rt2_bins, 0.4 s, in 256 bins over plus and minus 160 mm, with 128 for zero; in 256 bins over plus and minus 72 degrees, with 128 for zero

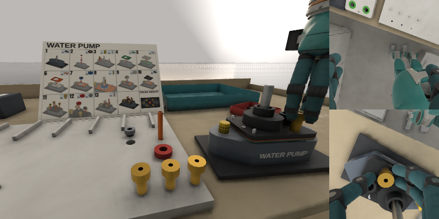R 277 -373 110, -2 0 -100, -16 99 0, 27, tips 0 -22 145, 12 20 146, -12 24 147. L 344 275 398, 0 0 -100, 0 -100 0, 126, tips 0 75 145, 12 -74 147, -12 -74 147. Base. Head -29 18. Camera 190 -45 188, 83 -45 -31, -48 -88 0

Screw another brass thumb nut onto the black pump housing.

0 128 129 132 128 128 128 194 128 127 129 128 126 128 128 128 128 128 128 128 128 128 128 0 128 128 128 128 128 128 128 128 128 128 128 128 128 128
